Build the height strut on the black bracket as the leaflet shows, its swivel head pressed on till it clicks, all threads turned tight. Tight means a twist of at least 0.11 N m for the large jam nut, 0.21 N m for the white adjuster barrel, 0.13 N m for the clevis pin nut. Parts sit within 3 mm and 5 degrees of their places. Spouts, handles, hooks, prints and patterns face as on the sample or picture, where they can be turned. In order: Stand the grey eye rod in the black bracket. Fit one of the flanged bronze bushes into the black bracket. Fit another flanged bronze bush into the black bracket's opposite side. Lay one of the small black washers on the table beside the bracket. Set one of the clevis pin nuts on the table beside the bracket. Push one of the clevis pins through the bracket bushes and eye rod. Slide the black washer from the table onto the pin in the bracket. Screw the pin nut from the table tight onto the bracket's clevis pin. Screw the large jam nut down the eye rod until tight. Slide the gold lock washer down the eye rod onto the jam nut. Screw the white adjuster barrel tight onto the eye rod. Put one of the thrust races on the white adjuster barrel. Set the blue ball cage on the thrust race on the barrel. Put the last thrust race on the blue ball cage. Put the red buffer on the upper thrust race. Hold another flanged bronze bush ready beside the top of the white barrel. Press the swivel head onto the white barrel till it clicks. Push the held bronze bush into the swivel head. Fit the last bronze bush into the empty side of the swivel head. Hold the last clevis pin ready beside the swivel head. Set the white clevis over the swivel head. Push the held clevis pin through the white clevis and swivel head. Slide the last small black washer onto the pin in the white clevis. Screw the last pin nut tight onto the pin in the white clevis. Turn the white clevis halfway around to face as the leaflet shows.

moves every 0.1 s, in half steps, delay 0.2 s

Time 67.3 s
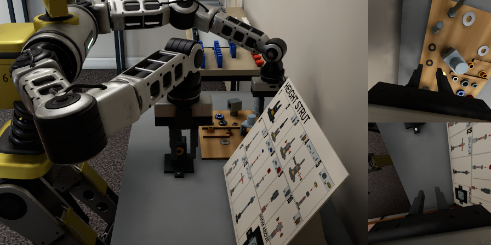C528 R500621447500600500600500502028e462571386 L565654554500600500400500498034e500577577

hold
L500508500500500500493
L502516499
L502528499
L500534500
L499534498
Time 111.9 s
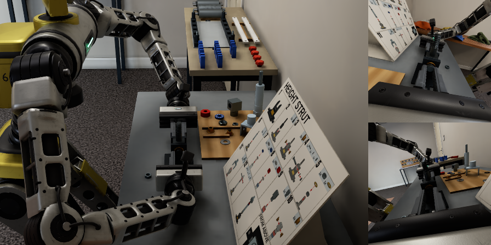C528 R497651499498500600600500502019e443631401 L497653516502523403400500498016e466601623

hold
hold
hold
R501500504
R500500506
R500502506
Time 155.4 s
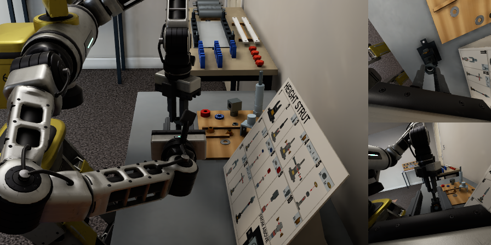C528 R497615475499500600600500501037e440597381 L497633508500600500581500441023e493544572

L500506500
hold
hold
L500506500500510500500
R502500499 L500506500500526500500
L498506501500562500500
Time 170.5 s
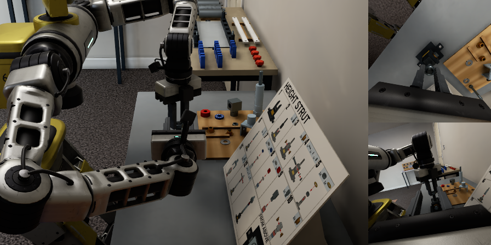C528 R497614475499500600600500501037e440597381 L497636509500600500586500551024e499567580

hold
hold
L500500500500490500512
L500500500500474500500
L500500500500436500500
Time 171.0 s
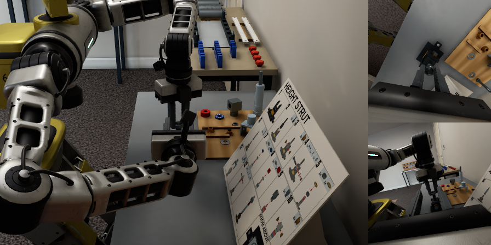C528 R497615475499500600600500501037e440597381 L497636509500600500591500541024e499568580

L500500500500402500500e498484494
L500500500500388500500
L500500500502384499500
L500500500500382500500
L500500500500382500500
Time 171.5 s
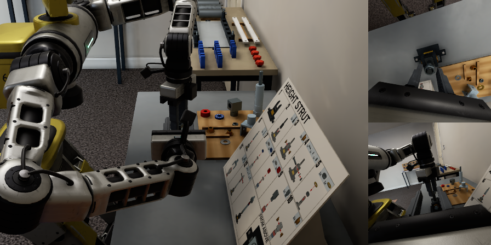C528 R497615475499500600600500501037e440597381 L497636509500600500536500593036e499566580

L500500500500384500500
L500500500500384500500e497484493
L500500500500384500500
L500500500500384500500
L500500500500382500500
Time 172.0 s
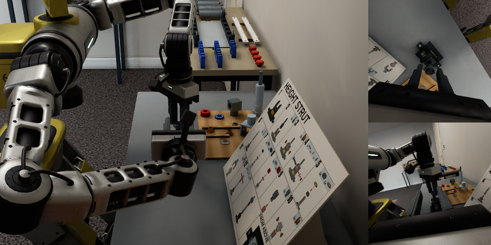C528 R497615475499500600600500501037e440597381 L497636509500600500432500573036e499563579

L500500500500382500500
L500500500500384500500e495480493
L500500500500384500500
L500498500500384500500
L500500500500384500500
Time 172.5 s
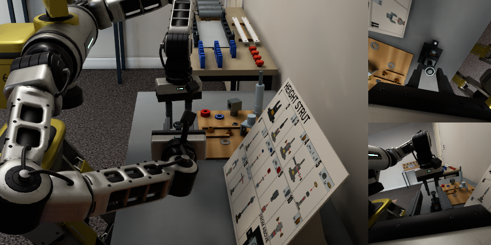C528 R497615475499500600600500501037e440597381 L497636509500600500402500482036e498559578

L500500500502382499500
L500500500500382500500e494478490
L500500500500384500500
L500500500500384500500
L500500500500384500500
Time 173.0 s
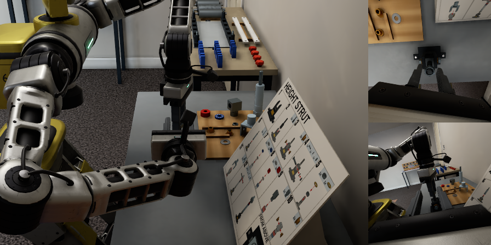C528 R497615475499500600600500501037e440597381 L497636509500600500484500401036e497554576

L500500500500386500500
L500500500500406500500
L500500500500430500500e494480490
L500500500501462502500
L500500500500488500500
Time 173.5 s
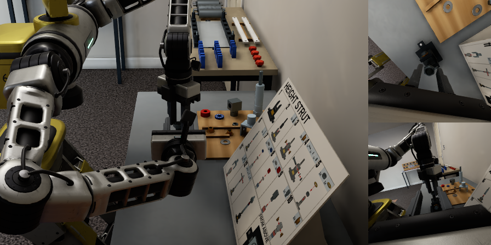C528 R497615475499500600600500501037e440597381 L497636509500600500574500433036e495549574

L500500500500498500500
hold
L500500500500502500484
L500500500500510500500
L500500500500526500500
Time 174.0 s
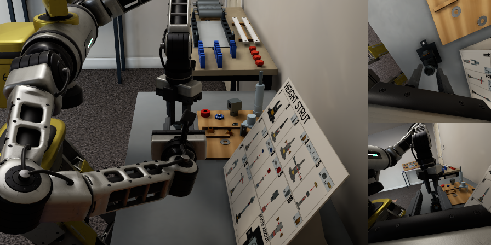C528 R497615475499500600600500501037e440597381 L497636509500600500581500441036e494548573

L500500500500564500500
L500500500500598500500
L500500500500612500500
L500500500500616500500
L500500500498618501500
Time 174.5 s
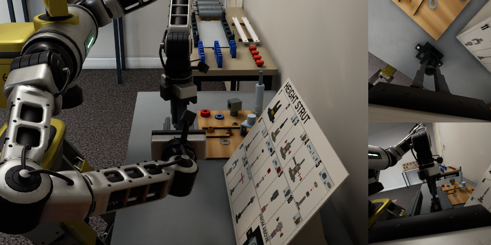C528 R497615475499500600600500501037e440597381 L497636509500600500537500407024e496551574

L500500500498618501500e503516507
L500500500500616500500
L500502500500616500500
L500502500500616500500
L500502500500616500500
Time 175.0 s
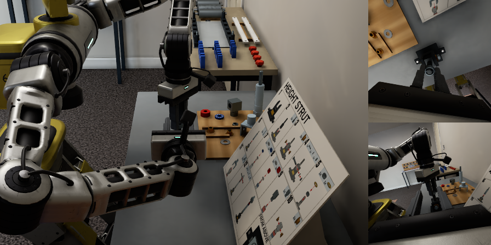C528 R497615475499500600600500501037e440597381 L497636509500600500433500426024e497556577

L500502500500618500500
L500502500500618500500e503510501
L501500502500616500500
L501500502500616500500
L502502499501616502500
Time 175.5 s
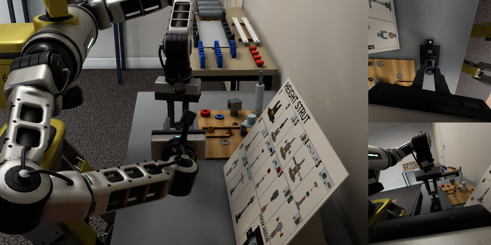C528 R497614475499500600600500501037e440597381 L497636509500600500404500528024e498561578

L502502499501618502500
L502502499500618500500e501508504
L502502499498616501500
L502502499500616500500
L502502499500616500500
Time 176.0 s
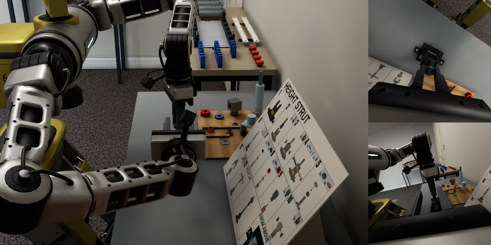C528 R497615475499500600600500501037e440597381 L497636509500600500483500599024e499565579

L502502499500616500500e501508504
L502502499500614500500
L502502499500596500500
L502500499500570500500
L502500499500538500500
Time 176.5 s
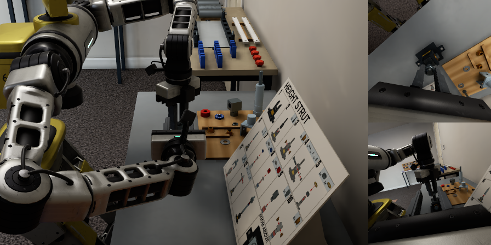C528 R497615475499500600600500501037e440597381 L497637509500600500579500562024e499567580

hold
hold
L500500500500490500512
L500500500500474500500
L499500498502438499500e500488494
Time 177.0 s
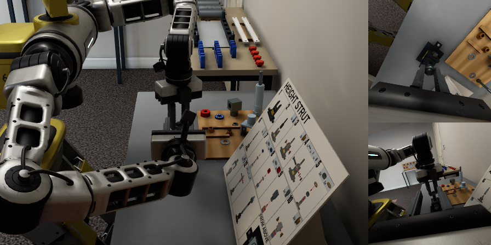C528 R497615475499500600600500501037e440597381 L497637509499600500591501541024e499569580

L499500498502402499500
L500500500500386500500
L500500500500384500500
L500500500500382500500e498486494
L500500500500382500500
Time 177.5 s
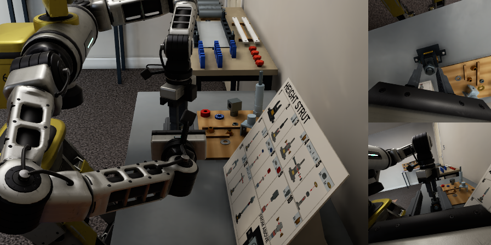C528 R497615475499500600600500501037e440597381 L497637509500600500536500593036e499567579

L500500500500384500500
L500500500500384500500
L500500500500384500500
L500500500500384500500e497484493
L500500500500382500500
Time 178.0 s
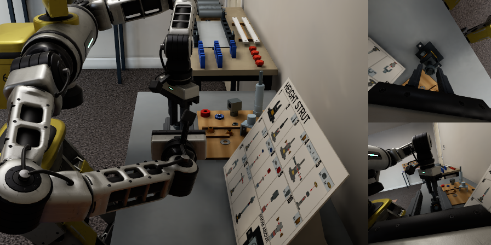C528 R497615475499500600600500501037e440597381 L497637509500600500432500573036e499564579

L500500500502382499500
L500500500500384500500
L500500500500384500500e496482495
L500500500500384500500
L500500500500384500500
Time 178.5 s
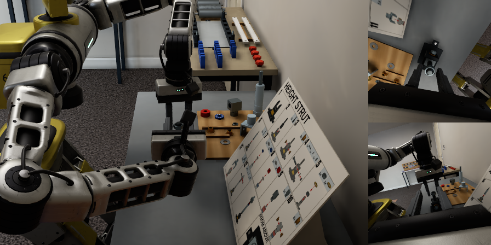C528 R497615475499500600600500501037e440597381 L497637509500600500404500471036e498560578

L500500500500382500500
L500500500500382500500
L500500500500384500500e495478491
L500500500500384500500
L500500500500384500500
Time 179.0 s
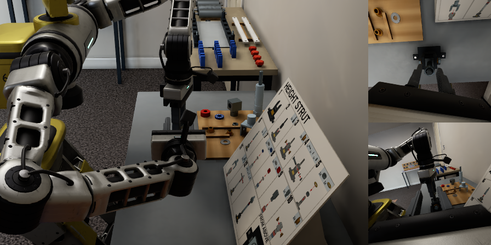C528 R497615475499500600600500501037e440597381 L497637509500600500484500401036e497556576

L500500500500388500500
L500500500501406502500
L500500500501428502500e494482490
L500500500500460500500
hold
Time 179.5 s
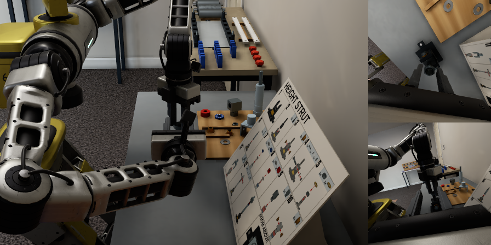C528 R497615475499500600600500501037e440597381 L497637509500600500574500433036e496551574

hold
hold
L500500500500510500484
L500500500500526500500
L500500500500564500500
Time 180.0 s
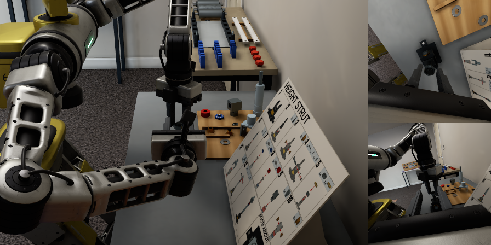C528 R497615475499500600600500501037e440597381 L497637509500600500580500440036e495549573

L500500500500598500500
L500500500500612500500
L500500500500616500495
L500500500500618500500
L500500500500618500500
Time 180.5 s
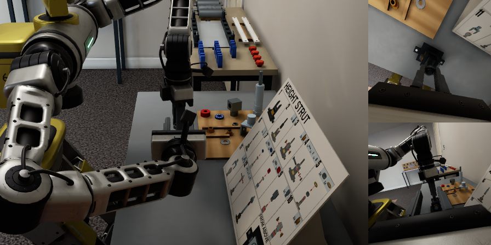C528 R497615475499500600600500501037e440597381 L497637509500600500515500401024e496553575

L500500500500616500500e502512506
L500500500500616500500
L500500500500616500500
L500500500498618501500
L500500500498618501500e502512506
